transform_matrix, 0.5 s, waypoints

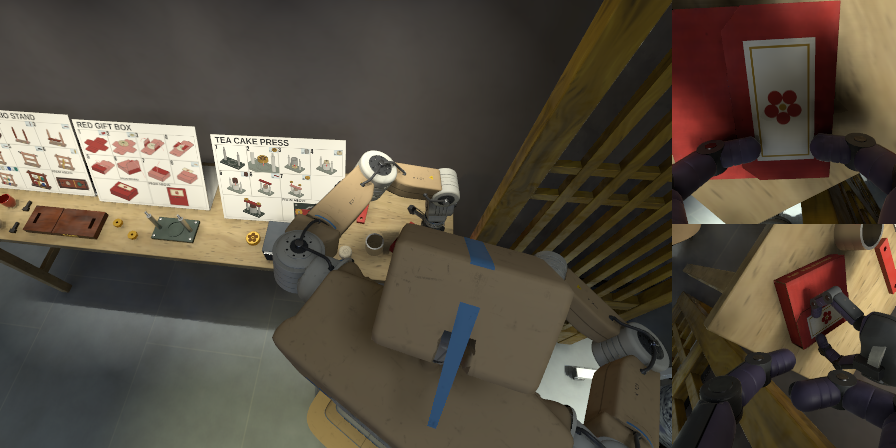R 354 54 149, 22 50 -84, 33 77 55, 0, tips 0 0 146, 0 11 108. L 431 170 33, 0 -1 -100, 100 -5 0, 32, tips 0 25 130, 0 -23 130. Base. Camera -133 26 1148, 35 33 -88, 61 -79 -5
right matrix: -0.919 0.328 0.220 0.354 0.395 0.768 0.503 0.054 -0.004 0.550 -0.835 0.149; gripper: 0.000; thumb: 0.000 0.000 0.146; index: 0.000 0.011 0.108
left matrix: 0.046 0.999 0.002 0.431 0.999 -0.046 -0.008 0.170 -0.008 0.003 -1.000 0.033; gripper: 0.032; thumb: 0.000 0.025 0.130; index: 0.000 -0.023 0.130
base: 0.000 0.000 0.000

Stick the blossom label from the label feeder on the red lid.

right matrix: -0.919 0.328 0.220 0.354 0.395 0.768 0.504 0.054 -0.003 0.550 -0.835 0.149; thumb: 0.000 0.000 0.147; index: 0.000 0.012 0.108
left matrix: 0.045 0.999 0.003 0.431 0.999 -0.045 -0.008 0.171 -0.007 0.003 -1.000 0.032; gripper: 0.048; thumb: 0.000 0.032 0.131; index: 0.000 -0.033 0.131
